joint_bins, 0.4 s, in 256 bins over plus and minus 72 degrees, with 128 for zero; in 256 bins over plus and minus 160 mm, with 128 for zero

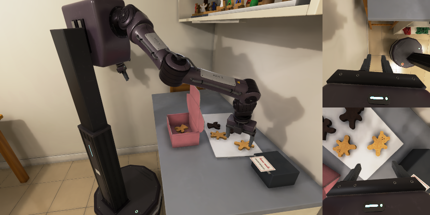R joints -28 53 31 58 -64 -16 35, 253 -667 89, 20 1 -98, -4 -100 -1, 92. L joints 4 63 -15 102 -71 -18 49, 428 336 186, 19 -22 -96, -76 -65 0, 30. Torso joints 917. Base. Camera -454 -804 607, 67 58 -46, 63 -77 -6

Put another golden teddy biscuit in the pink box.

161 129 104 102 135 128 118 213 127 128 128 128 128 128 128 69 128 128 128 128
